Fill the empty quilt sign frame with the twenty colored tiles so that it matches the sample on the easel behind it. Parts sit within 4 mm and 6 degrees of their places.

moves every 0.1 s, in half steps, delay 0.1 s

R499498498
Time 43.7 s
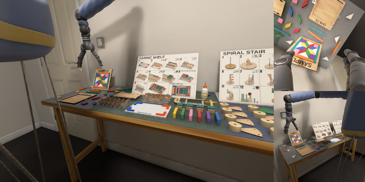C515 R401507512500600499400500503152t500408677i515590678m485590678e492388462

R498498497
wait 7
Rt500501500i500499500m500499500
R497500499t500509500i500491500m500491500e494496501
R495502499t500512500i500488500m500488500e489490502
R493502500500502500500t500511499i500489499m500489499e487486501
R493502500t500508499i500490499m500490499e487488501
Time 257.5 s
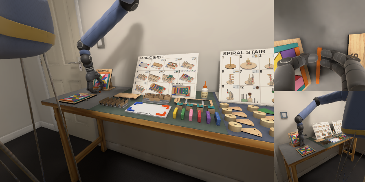C515 R416561493513597519445523419005t500485659i515513660m485513660e492413463

Rm500496498
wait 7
R498496497
R498492497500498500500
R496486498500496500500
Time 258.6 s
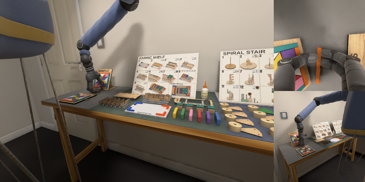C515 R416560493513597519446523419005t500485659i515513660m485513660e492413463

R495478496497490499500
R491474492493470495500
R484470488487446494500
R478472485482426492500e488458503
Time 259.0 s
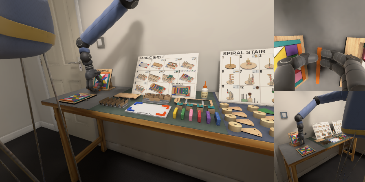C515 R414556492511598516465519408005t500485659i515513660m485513660e491408464

R476472482480414493500e481454504
R473472481481408495500e483456503
R475472480479406496500e480456502
R476474479480404498500e482458501
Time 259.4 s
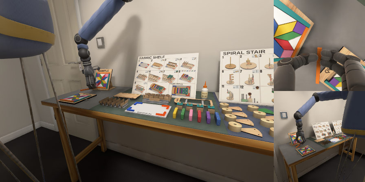C515 R409551488507599508530506405005t500485659i515513660m485513660e487397464

R475476480482404501500e484464500
R475482480483406503500e484466500
R473490481485406506500e478472501
R474498478486404508500
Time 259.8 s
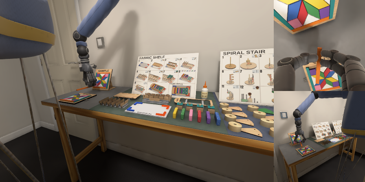C515 R403548483502600499589498454005t500485659i515513660m485513660e482389465

R475500480487404510500
R475508480488406511500
R473512481489406513500e470490504
R475516480491406517500e465492504
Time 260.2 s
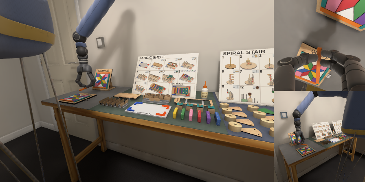C515 R398550479497599490597505523005t500485659i515513660m485513660e476386465

R475514480492406518500
R475516480493406520500
R475516480496410521500
R480518482498426520500e498522504
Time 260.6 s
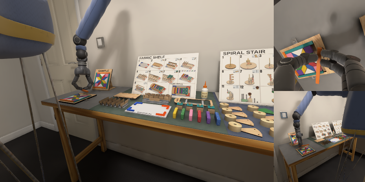C515 R393553475492598483566518573005t500485659i515513660m485513660e468384466

R485516486497444515500e524546505
R492512491499466510500e530548504
R495504499e517532502
R496502498e510520501
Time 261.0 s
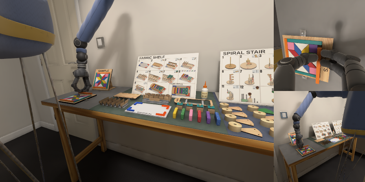C515 R391556474489597479542523588005t500485659i515513660m485513660e472391467

R496498498500500500500
hold
R499498498
hold
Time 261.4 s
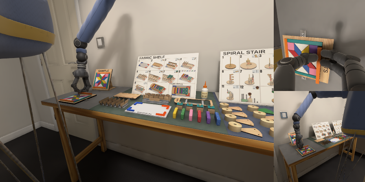C515 R391556474489597479542523588005t500485659i515513660m485513660e473392467

hold
hold
R498502497
R498506497
R496508498
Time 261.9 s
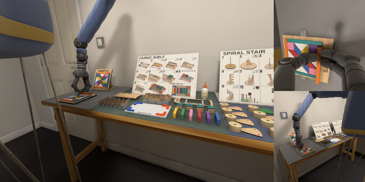C515 R391557474489597479542523588005t500485659i515513660m485513660e473393467

R495506499
R495504499
R495502499
R496502498
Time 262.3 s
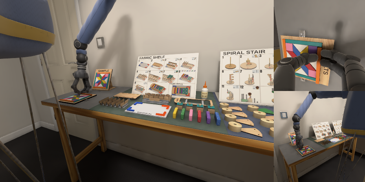C515 R390559474489597479542523588005t500485659i515513660m485513660e472394467

R497502499
R499502498
R499500498
hold
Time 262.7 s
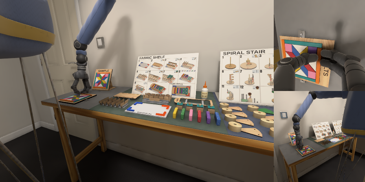C515 R390559474489597479542523588005t500485659i515513660m485513660e471394467

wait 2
Rt500503499i500498499m500498499
R499496498t500499500i500499500m500499500
R499494498t500498500i500502500m500502500
R499490498t500497500i500503500m500503500
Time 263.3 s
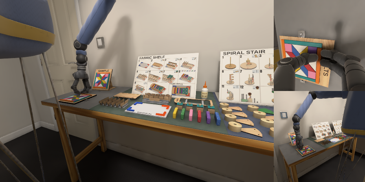C515 R390559474489597479542523588006t500484659i515513660m485513660e472394467

R502478492502500499500t500493500i500508500m500508500
R507462484503500498500t500486500i500515500m500515500
R519446466509500495500t500483501i500516500m500516500
R532436451514500492500i500514500m500513500e543456487
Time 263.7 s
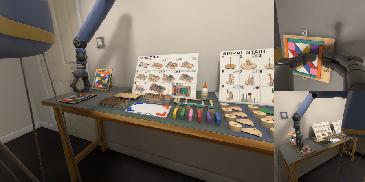C515 R393552470491598483543520588033t500471660i515527660m485527660e474387466

R541430439517500493500e559464482
R545430434517500493500e553460481
R542434436516500491500t500499500e550472483
R535442445515500489500t500500499e541482488
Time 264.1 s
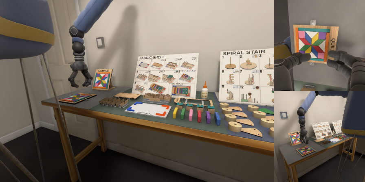C515 R401539459495600494543507590047t500464660i515534661m485534660e486379462

R524462461509500492500
R511478480504498495500t500500499
R504492491
R500496496501500497500
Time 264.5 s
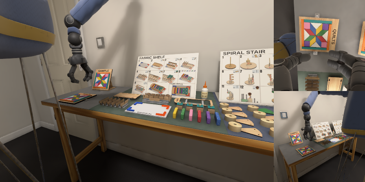C515 R406532453499600500543500590047t500464659i515535661m485534660e489376460

hold
R496498498500500500500
hold
hold
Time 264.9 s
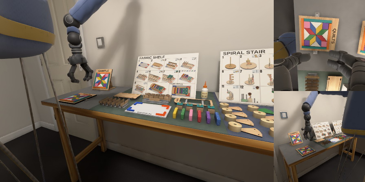C515 R406532453500600501543500590047t500464659i515535661m485534660e489376460

R499498498
hold
hold
hold
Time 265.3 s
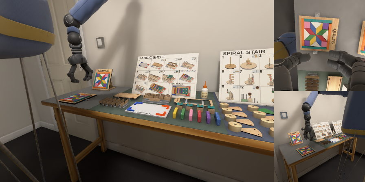C515 R406532453500600500543500590047t500464659i515535661m485534660e489376460

hold
hold
hold
hold
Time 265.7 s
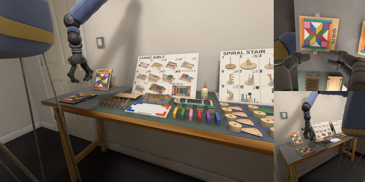C515 R406532453500600500543500590047t500464659i515535661m485534660e489376460

done
